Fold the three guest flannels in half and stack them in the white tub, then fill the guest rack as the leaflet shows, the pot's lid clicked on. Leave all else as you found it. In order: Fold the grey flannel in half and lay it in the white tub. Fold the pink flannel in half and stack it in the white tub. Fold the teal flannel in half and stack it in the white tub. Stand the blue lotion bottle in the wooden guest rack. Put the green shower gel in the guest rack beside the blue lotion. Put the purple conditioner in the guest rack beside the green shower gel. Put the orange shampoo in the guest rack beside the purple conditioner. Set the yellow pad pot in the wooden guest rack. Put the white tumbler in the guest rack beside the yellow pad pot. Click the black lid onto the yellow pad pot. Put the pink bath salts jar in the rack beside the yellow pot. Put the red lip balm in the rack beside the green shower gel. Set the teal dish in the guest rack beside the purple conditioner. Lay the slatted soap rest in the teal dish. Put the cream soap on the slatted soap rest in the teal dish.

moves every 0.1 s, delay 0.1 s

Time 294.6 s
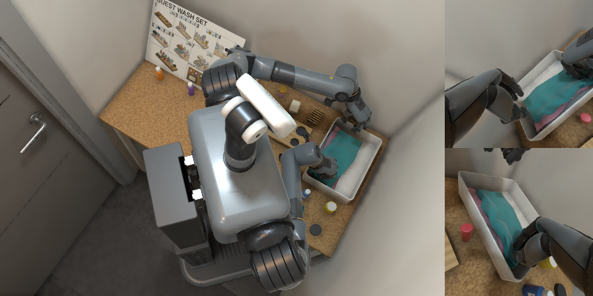C570 R590837354492600500599508494004t517536624i524557625m506557624r487557621e547774268 L614811391500600500422500563024t517474623i525433625m506432624r486433621e509756417

hold
R500501500
R500502500
R501504500
R501505500
R500505499
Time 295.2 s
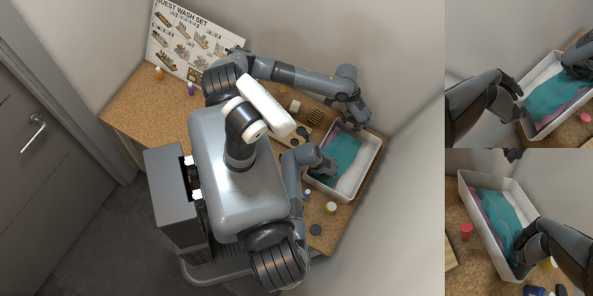C570 R590839354492600500599508494004t517536624i524557625m506557624r487557621e547774268 L614811391500600500422500563024t517474623i525433625m506432624r486433621e509756417

R500505499
R501506499t499500500
R501505500
R500504500
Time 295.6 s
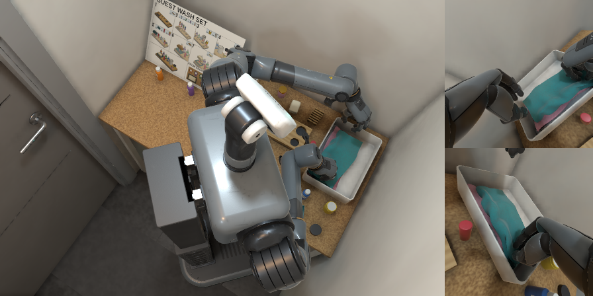C570 R590841354492600500599508494004t516536624i524557625m506557624r487557621e547774268 L614811391500600500422500563024t517474623i525433625m506432624r486433621e509756417

R500502500
R500501500
Rt501500500
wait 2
R500496500t500494499i501506500m500505500r499506500
